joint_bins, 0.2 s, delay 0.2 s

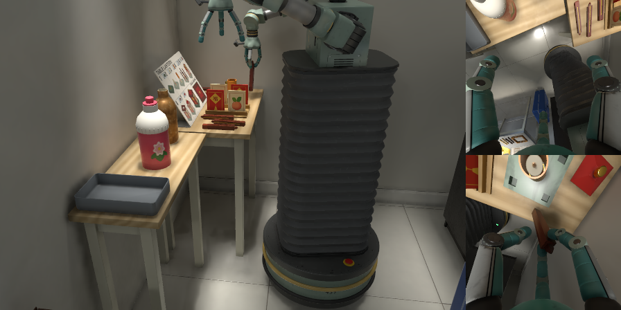R joints 62 98 -78 95 -113 87 -101, 292 -631 926, 0 0 -100, -30 -95 0, 28, tips 0 -31 147, 16 8 149, -16 7 149. L joints 118 22 -90 96 -105 121 -56, 448 68 1203, 0 0 -100, 0 -100 0, 142, tips 0 82 147, 71 -41 147, -71 -41 147. Torso joints 400. Base. Camera 435 1537 1465, -1 -89 -45, -100 2 -2

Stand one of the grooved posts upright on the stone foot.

130 108 136 104 116 141 178 23 128 128 128 128 128 128 128 128 128 128 128 128 128 128 128 128 255 128 128 128 128 128 128 128 128 128 128 128 128 128
